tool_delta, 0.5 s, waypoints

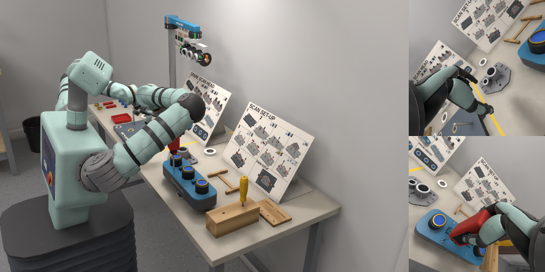R -111 686 1357, 0 100 -2, 93 1 38, 35, tips 16 14 104, 18 62 105, 3 61 105. L -215 776 1580, -1 100 0, -91 0 -42, 40, tips 13 -3 105, 13 -75 105, 6 -37 62. Base. Camera 1746, 1 46 89, 100 -1 0

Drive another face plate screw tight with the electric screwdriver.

R502500504500500503484t502547477i498470488m501483494 L500500500500500500499t500499500i500500500m500500500 B500500500
